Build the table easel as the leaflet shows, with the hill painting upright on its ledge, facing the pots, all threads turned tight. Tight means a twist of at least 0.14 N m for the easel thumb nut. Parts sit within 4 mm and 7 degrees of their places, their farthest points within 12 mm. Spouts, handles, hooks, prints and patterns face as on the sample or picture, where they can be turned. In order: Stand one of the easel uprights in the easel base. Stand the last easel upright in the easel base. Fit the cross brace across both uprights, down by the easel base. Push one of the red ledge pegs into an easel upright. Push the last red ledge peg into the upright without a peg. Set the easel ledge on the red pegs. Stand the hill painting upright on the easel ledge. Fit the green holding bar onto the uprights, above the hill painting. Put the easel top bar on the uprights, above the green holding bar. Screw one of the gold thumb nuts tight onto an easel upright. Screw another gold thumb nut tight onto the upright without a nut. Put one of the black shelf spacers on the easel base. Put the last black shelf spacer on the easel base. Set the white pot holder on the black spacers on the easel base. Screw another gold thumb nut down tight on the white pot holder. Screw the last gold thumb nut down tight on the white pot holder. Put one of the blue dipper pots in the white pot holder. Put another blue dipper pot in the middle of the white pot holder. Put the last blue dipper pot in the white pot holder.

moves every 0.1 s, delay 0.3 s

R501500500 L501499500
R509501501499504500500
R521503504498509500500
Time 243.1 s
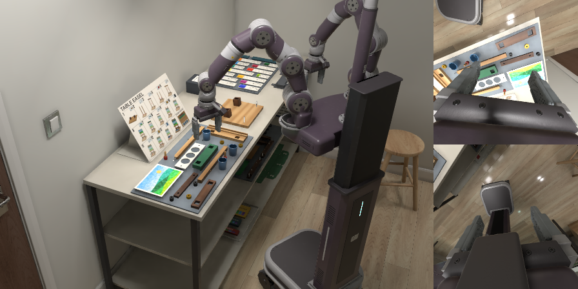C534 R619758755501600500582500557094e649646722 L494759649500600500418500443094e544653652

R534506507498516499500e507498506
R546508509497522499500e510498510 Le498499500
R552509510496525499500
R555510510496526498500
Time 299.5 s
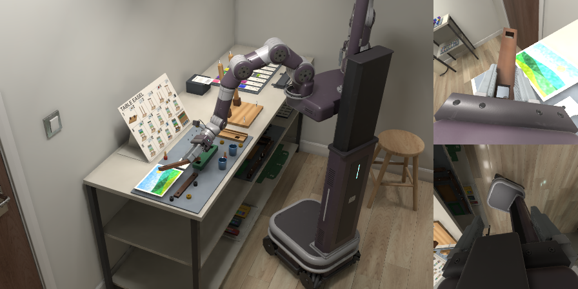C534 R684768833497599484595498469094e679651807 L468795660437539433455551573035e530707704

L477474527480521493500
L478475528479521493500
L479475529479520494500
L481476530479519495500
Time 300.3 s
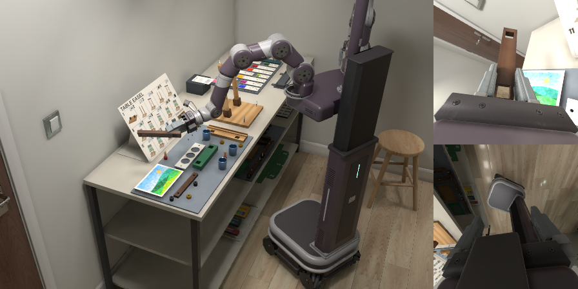C534 R684768833497599484595498469094e679651807 L447774683411525461509592537035e530698710

L489478534477518500500
L490478535476518501500
L492479535475517502500
L493479535475517502500
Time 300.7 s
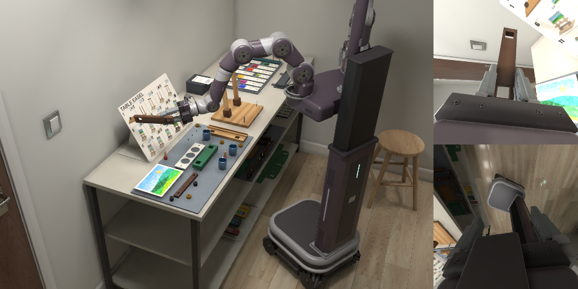C534 R684768833497599484595498469094e679651807 L441765697404518480519598499035e531694712

L495480536476517503500
L497481536476517505500
L499481536476516506500
L500481536476516507500
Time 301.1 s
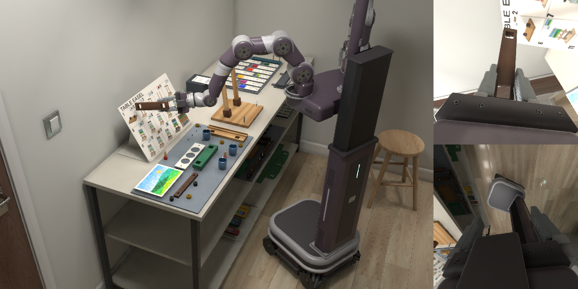C534 R684768833497599484595498469094e679651807 L437757711401513497513592463035e532691714

L502482536476516508500
L504483536476516509500
L506483535476515510500
L507484535476515510500
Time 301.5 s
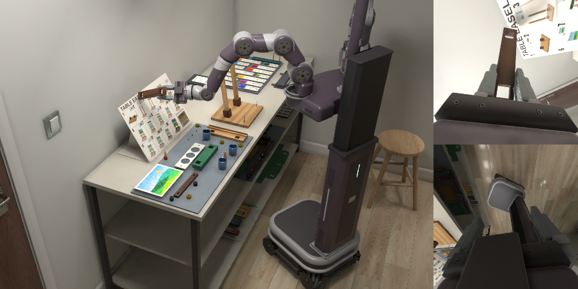C534 R684768833497599484595498469094e679651807 L436749728402507520491570429035e533688718

L508485535477515511500
L510485534478515513500
L512486533478515514500
L513486533478515514500
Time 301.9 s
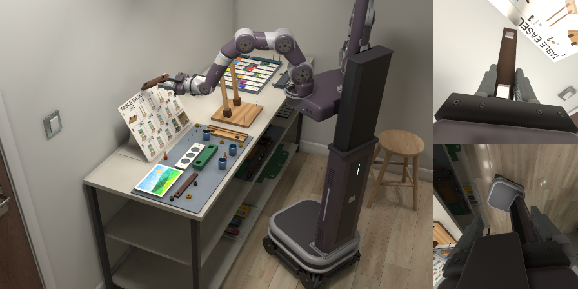C534 R684768833497599484595498469094e679651807 L438742744408504539465537414035e535685720

L515486532479515515500
L516487531480514516500
L517488530480514517500
L518489530481515518500
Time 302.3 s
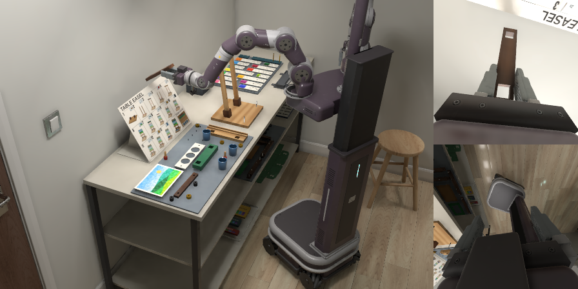C534 R684768833497599484595498469094e679651807 L443737759418503558442499418035e536682722

L520490529482515518500
L521490527482515519500
L522490526483515520500
L522492525484515521500
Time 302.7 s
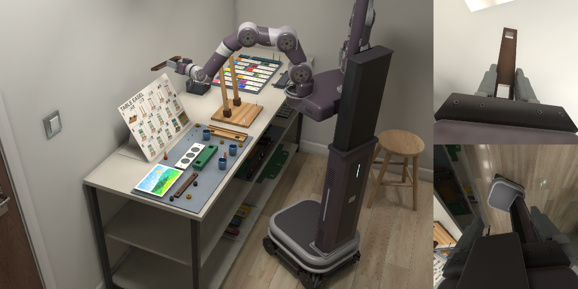C534 R684768833497599484595498469094e679651807 L450732772432503573432460438035e538680725

L523493523485514521500
L524493522486515521500
L526494521487515522500
L526495520487515522500
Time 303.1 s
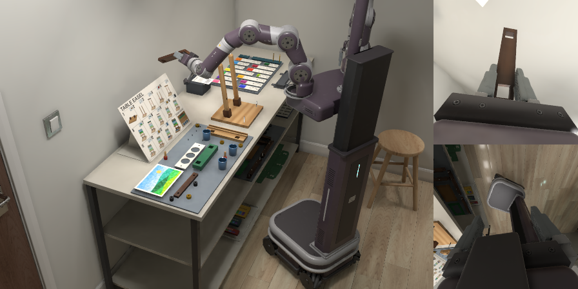C534 R684768833497599484595498469094e679651807 L459729784448505585439428467035e540678727

L526496519488516523500
L527497517489516523500
L527498515490516523500
L527498514490516523500
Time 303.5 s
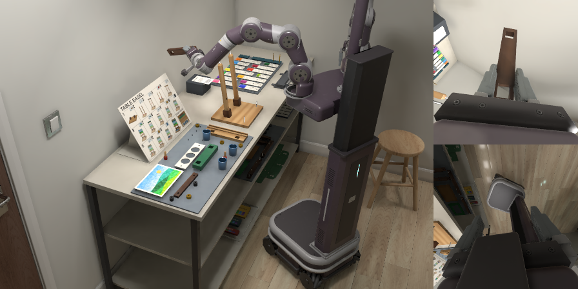C534 R684768833497599484595498469094e679651807 L469727793465509593463407495035e542677729

L527500512491517523500
L527501510493516523500
L523501508495514519500
L518501506496512515500
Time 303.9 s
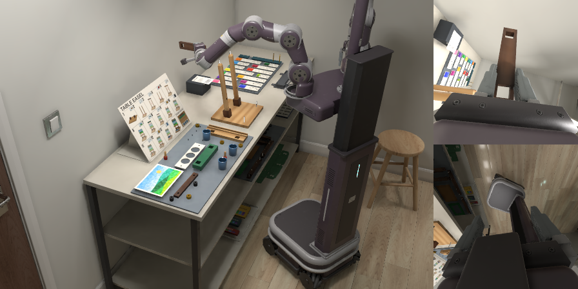C534 R684768833497599484595498469094e679651807 L481727800484515598498401515035e544675731

L516501504496510514500
L517501503497511514500
L521502504497514517500
L525504504497517521500
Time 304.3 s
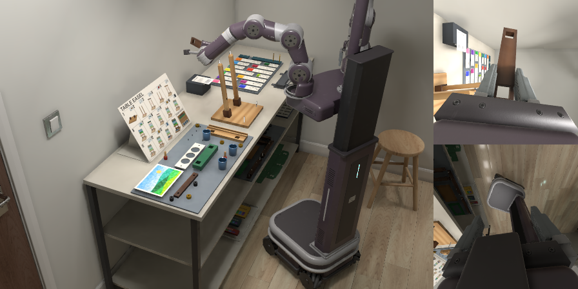C534 R684768833497599484595498469094e679651807 L490728804499521598528406520035e545675732

L526504503497518523500
L526504502497519523500
L526505500498520523500
L525505499499520523500
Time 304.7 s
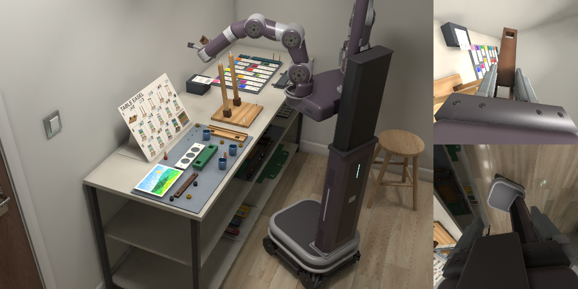C534 R684768833497599484595498469094e679651807 L499729806513527595557419515035e547675734

L524506498500520522500
L524506497500520521500
L524506495500521521500
L523507495500521521500
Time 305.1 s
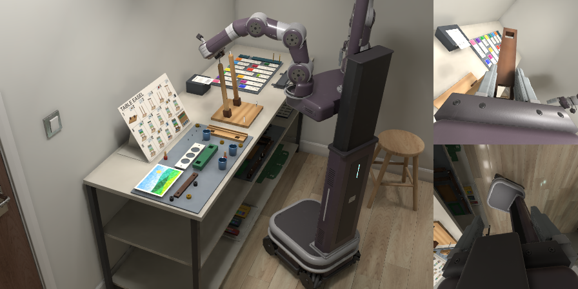C534 R684768833497599484595498469094e679651807 L510732806528537588583445497035e549674735

L520506496500519519500
L516504496500515515500
L510502497500509508500
hold
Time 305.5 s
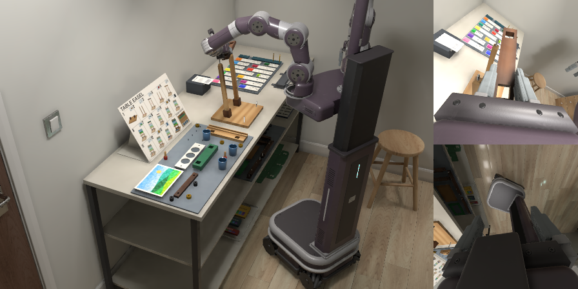C534 R684768833497599484595498469094e679651807 L519735805540548578591473469035e552673737

hold
hold
hold
hold
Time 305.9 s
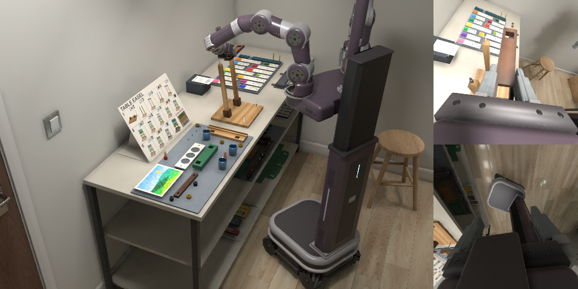C534 R684768833497599484595498469094e679651807 L523736804543553573590482459035e553672737

L500499499
hold
L500500498
hold
L501499499501500500500
L500499500
L493501506
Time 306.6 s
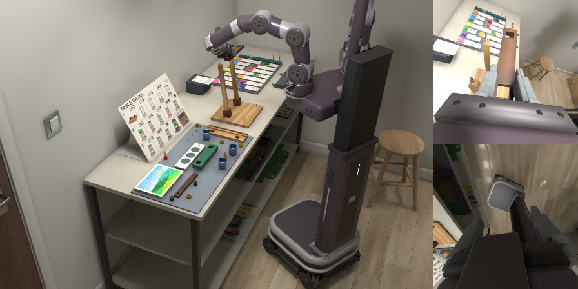C534 R684768833497599484595498469094e679651807 L522737804543553573590482460035e553672737

L486504513
L482506517500500501500
L480506519500501501500
L481506518
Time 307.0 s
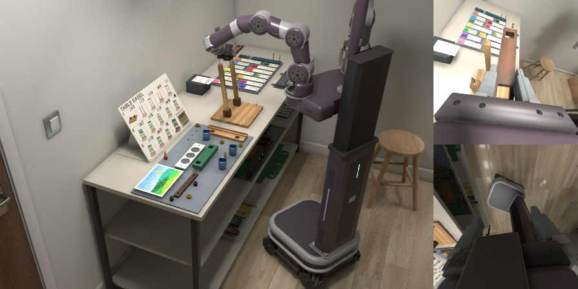C534 R684768833497599484595498469094e679651807 L520737806544552573590482459035e549675739

L483508515
L491510508
L498510501
L500507496
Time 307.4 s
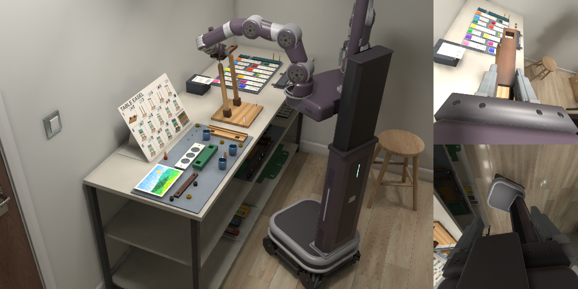C534 R684768833497599484595498469094e679651807 L512741814545553572589482458035e542682744

L500505493
L500504494
L500503497
L501503501
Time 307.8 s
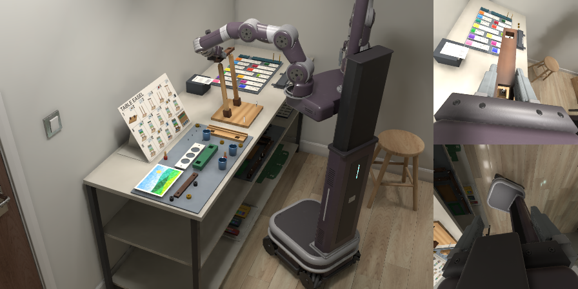C534 R684768833497599484595498469094e679651807 L510744815544553573589483458035e541685745

L503503503
L504505502
L504507501
L503508500
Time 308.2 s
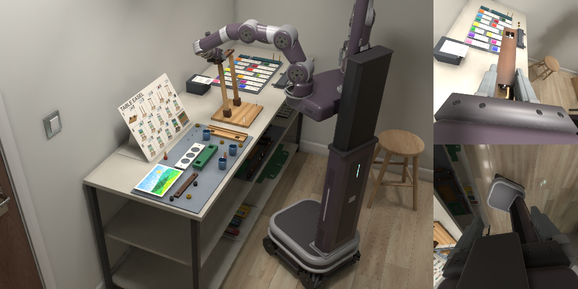C534 R684768833497599484595498469094e679651807 L510747814544553573589483458035e541685745

L502507499
L501504498
hold
L501500499
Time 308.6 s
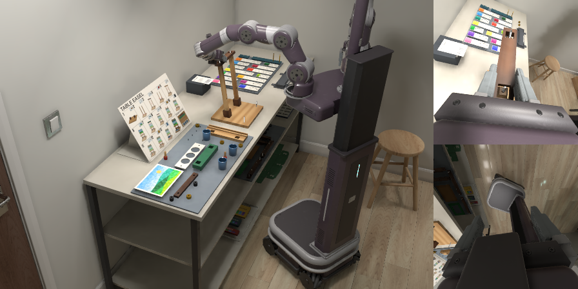C534 R684768833497599484595498469094e679651807 L511750815544553573589483458035e540687745

hold
L501499499
hold
L502505499
L504517498
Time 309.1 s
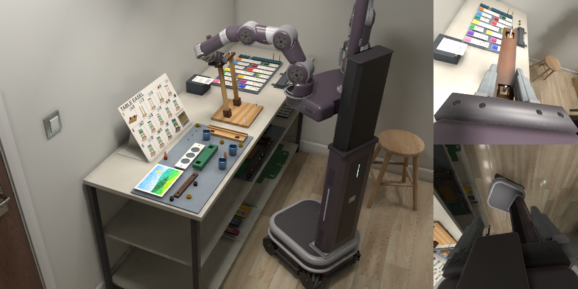C534 R684768833497599484595498469094e679651807 L511751815544553573589483458035e540687745

L506531497
L507541496
L508547496
L508549496
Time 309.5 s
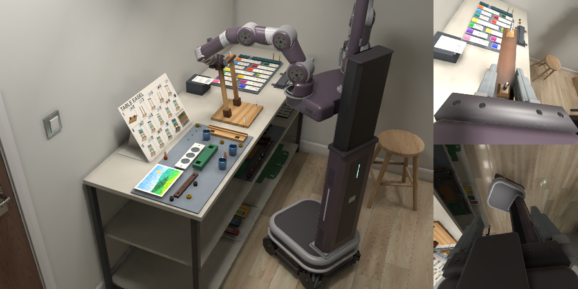C534 R684768833497599484595498469094e679651807 L513758814544553573589483458035e539691746

L509549496
L509548496500499501500
L509549496
L509549496
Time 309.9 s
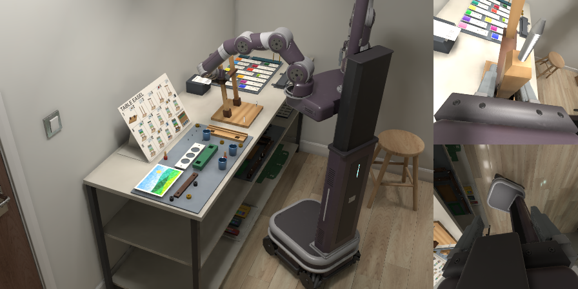C534 R684768833497599484595498469094e679651807 L516780813544553573589483458035e537703747

L508546496
L507541497500499500500
L506532497
L505521498
